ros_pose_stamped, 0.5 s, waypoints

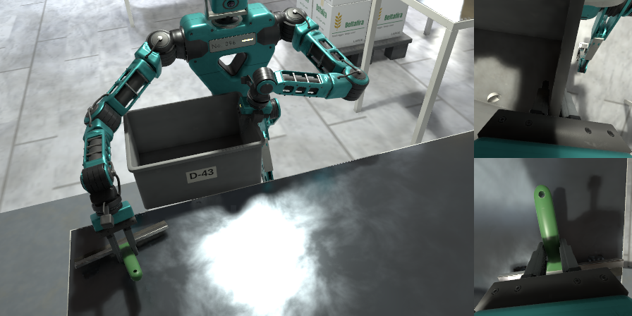R 618 -438 848, 42 8 -90, 24 -97 2, 28. L 274 -16 879, -25 -22 -94, 1 97 -22, 20. Camera 1256 -281 1671, -72 17 -67, 27 96 -6
right_pose: {position: {x: 0.6182, y: -0.4380, z: 0.8477}, orientation: {x: -0.968, y: -0.120, z: -0.220, w: 0.015}}
right_gripper: {position: 0.0282}
left_pose: {position: {x: 0.2737, y: -0.0155, z: 0.8787}, orientation: {x: -0.017, y: -0.986, z: 0.112, w: 0.125}}
left_gripper: {position: 0.0195}

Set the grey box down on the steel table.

right_pose: {position: {x: 0.6258, y: -0.4284, z: 0.8186}, orientation: {x: -0.981, y: -0.159, z: -0.108, w: 0.016}}
right_gripper: {position: 0.0000}
left_pose: {position: {x: 0.2753, y: 0.0987, z: 0.9178}, orientation: {x: -0.020, y: -0.982, z: 0.140, w: 0.125}}
left_gripper: {position: 0.0014}
